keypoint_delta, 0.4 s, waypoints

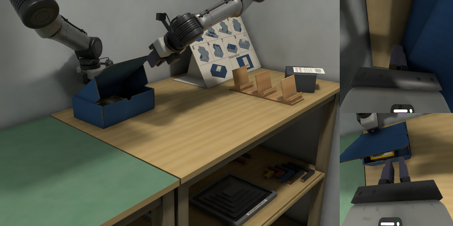R -55 293 1196, -58 63 52, 69 3 73, 16. L -280 438 1284, 0 100 0, 75 0 -66, 0. Base. Camera 488, -1 37 93, 100 2 0

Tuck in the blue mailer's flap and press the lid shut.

R436445479525529487514526478 L501501499498500500498500500 B500500500
